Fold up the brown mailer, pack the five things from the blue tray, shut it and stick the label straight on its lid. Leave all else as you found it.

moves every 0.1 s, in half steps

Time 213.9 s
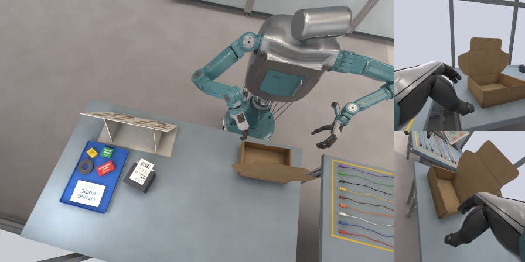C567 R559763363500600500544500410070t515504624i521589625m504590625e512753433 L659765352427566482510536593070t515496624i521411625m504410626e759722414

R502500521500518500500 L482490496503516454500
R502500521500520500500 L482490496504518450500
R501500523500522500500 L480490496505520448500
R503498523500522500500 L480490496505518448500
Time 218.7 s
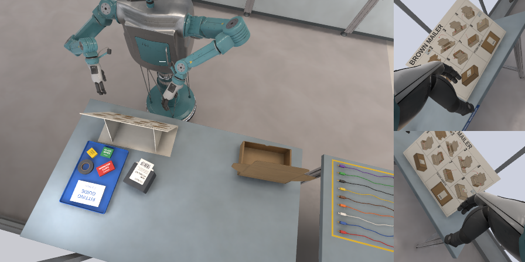C567 R377762427500600499510499400070t515504624i521589625m504590625e329755491 L469762403500600500557500582070t515496624i521411625m504410626e544675438

B500486500
B500492499
hold
hold
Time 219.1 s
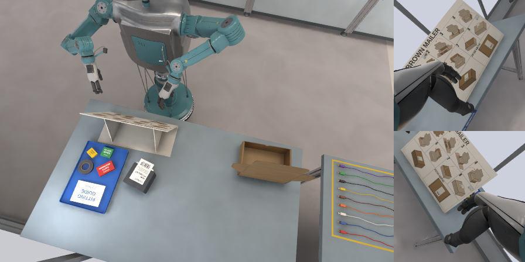C567 R373762428500600499510499400070t515504624i521589625m504590625e325755492 L465762405500600500557500582070t515496624i521411625m504410626e540675439

hold
hold
hold
R494520491485512501500
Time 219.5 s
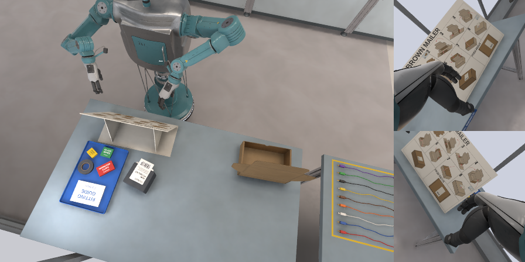C567 R373762428500600499510499400070t515504624i521589625m504590625e325755492 L465762404500600500557500582070t515496624i521411625m504410626e540675439

R488540479469524502500
R482550476461528502500
R483550472461530502500
R483552464460530504500
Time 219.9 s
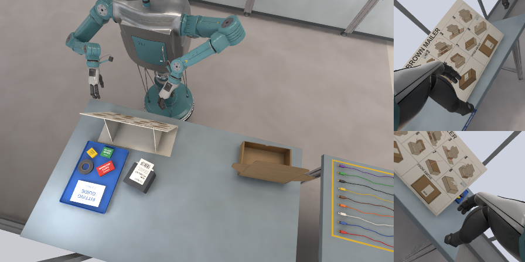C567 R370772422496597475491475404070t515504624i521589625m504590625e326763504 L465762405500600500557500582070t515496624i521411625m504410626e540675439

R481548453462526505500
R481532435475516503500
R482514419490508500500
R490502418
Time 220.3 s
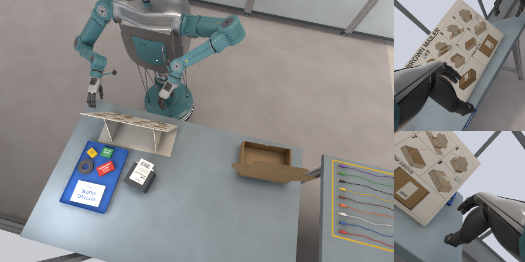C567 R366778409490591460479458412070t515504624i521589625m504590625e333770504 L465762405500600500557500582070t515496624i521411625m504410626e540675439

R502500431498500500500
R521500455
R540500475
R548498487e529510469
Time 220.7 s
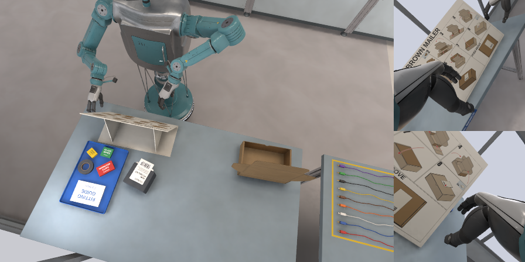C567 R368778399491591459479458412070t515504624i521589625m504590625e339772495 L465762405500600500557500582070t515496624i521411625m504410626e540675439

R547500489
R547500491
R547500491
R547500489
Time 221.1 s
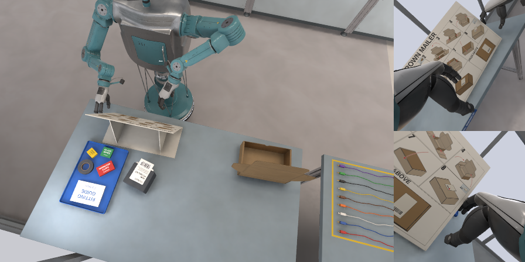C567 R379778396491591459479458412070t515504624i521589625m504590625e345774489 L465762405500600500557500582070t515496624i521411625m504410626e540675439

R547500489
R547500491
R542500492i501500500
R528500493
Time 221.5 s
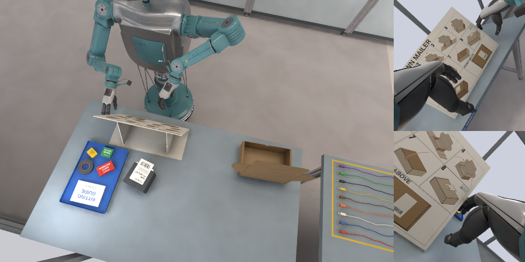C567 R389778394491591459479458412070t515504624i521589625m504590625e353776485 L465762405500600500557500582070t515496624i521411625m504410626e540675439

hold
hold
Ri500501500
R495500505
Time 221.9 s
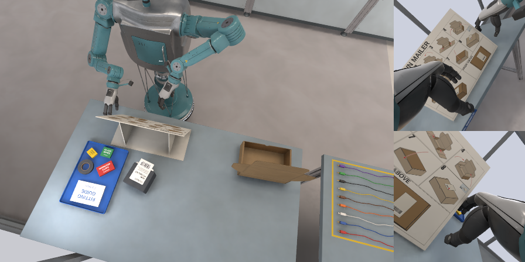C567 R390778394491591459479458412070t515504624i521589625m504590625e354776484 L465762405500600500557500582070t515496624i521411625m504410626e540675439

R475500523e471496521
R458500547
R459498579
R473494601504498501500
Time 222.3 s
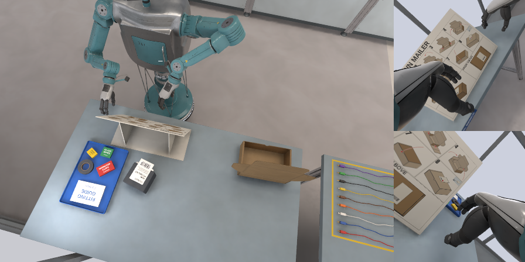C567 R384778403491591459479458412070t515504624i521590625m504590625e346776492 L465762404500600500557500582070t515496624i521411625m504410626e540675439

R476478595518488500500
R472462576533478499500e439456510
R468450557539472498500i500499500e440442484
R470446547542470496500e449440471
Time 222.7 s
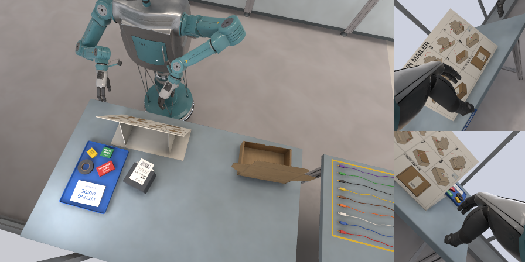C567 R378771421496597475491475404070t515504624i521590625m504590625e334769497 L465762405500600500557500582070t515496624i521411625m504410626e540675439

R471448541542472496500
R474452536537474497500e463442470
R485470522525482499500e475458481
R494486509
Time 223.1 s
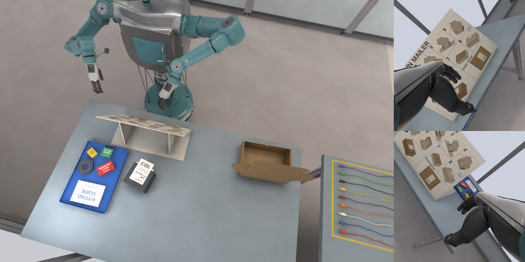C567 R373763429500600497507497400070t515504624i521589625m504590625e327758492 L465762404500600500557500582070t515496624i521411625m504410626e540675439

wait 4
R500500498
hold
hold
hold
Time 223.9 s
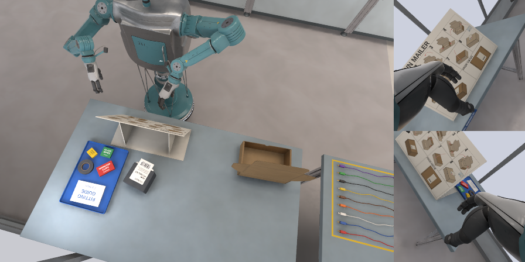C567 R373762429500600500509500400070t515504624i521589625m504590625e327757492 L465762405500600500557500582070t515496624i521411625m504410626e540675439

B500497500
B501487501
B502473502
B502459503
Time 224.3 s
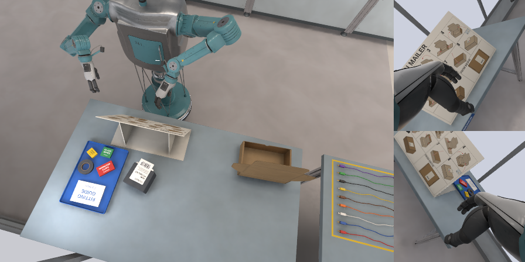C567 R366762430499600500509500400070t515504624i521589625m504590625e321757492 L458762406500600500557500582070t515496624i521411625m504410626e535675440

B502449504
R498500502 B503443505
B504441505
B504443505
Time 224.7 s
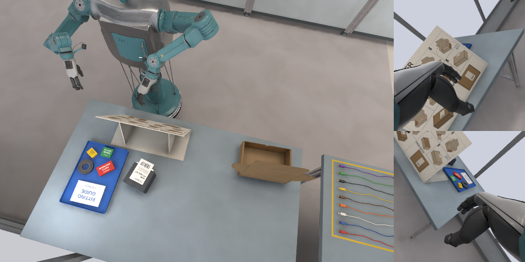C567 R342762434500600500511500401070t515504624i521589625m504590625e298757495 L435762411500600500555500583070t515496624i521411625m504410626e512675446

B503448504
B502457503
B501468502
B501482502
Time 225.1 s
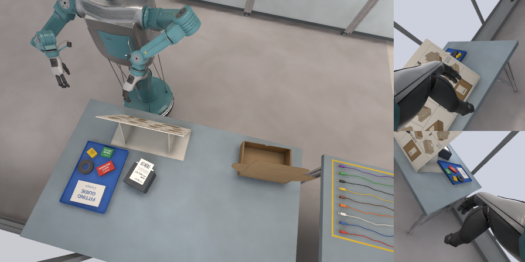C567 R325762437500600500512500401070t515504624i521589625m504590625e279757498 L418762415500600500555500584070t515496624i521411625m504410626e493675451

B501494502
B501497504
B502493508
B503486514
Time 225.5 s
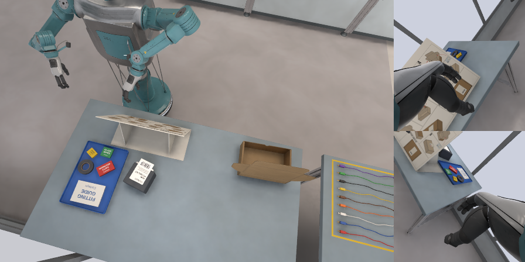C567 R325762436500600500514500401070t515504624i521589625m504590625e276757496 L418762415500600500553500585070t515496624i521411625m504410626e491675452

B505480520
B506475525
B507471530
B508466534
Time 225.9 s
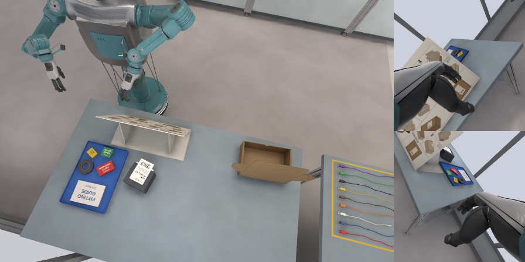C567 R321762430500600500522500402070t515504624i521589625m504590625e268757487 L416762417500600500546500589070t515496624i521411625m504410626e486675460

B510462539
B511458543
B513454548
R500500500 B514450552
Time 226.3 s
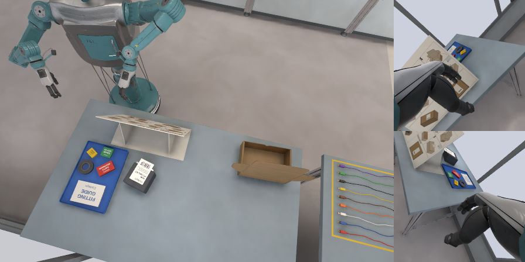C567 R317762421500600500533500406070t515504624i521589625m504590625e256757470 L412762420500600500535500594070t515496624i521411625m504410626e476675471

B515447555
B515444558
B516441561
B518438564
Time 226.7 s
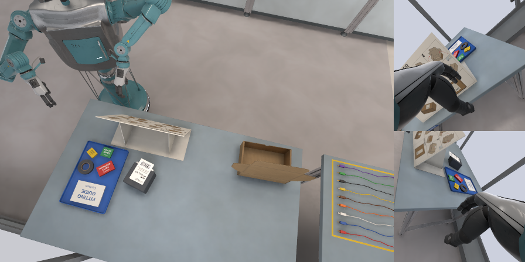C567 R311762405500600500552500414070t515504624i521589625m504590625e244757444 L405762423500600500515500599070t515496624i521411625m504410626e459676484

B519436567
B519434569
B520433570
B520432571
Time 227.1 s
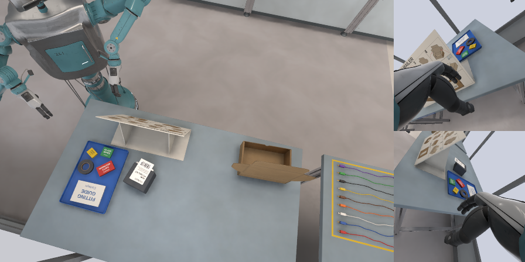C567 R309762389500600500567500425070t515504624i521589625m504590625e235757411 L398762424500600500497500600070t515496624i521411625m504410626e437676496

B520431573
B521430573
B521430573
B521430573
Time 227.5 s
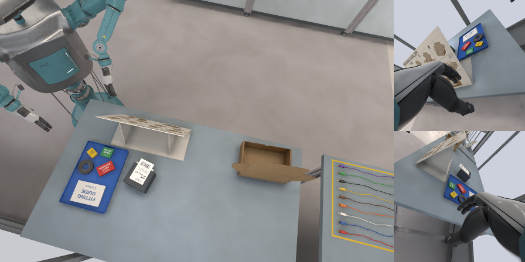C567 R312762367500600500583500445070t515504624i521589625m504590625e234757374 L388762423500600500471500596070t515496624i521411625m504410626e412676503

B520431572
B520432571
B519433570
B519435568
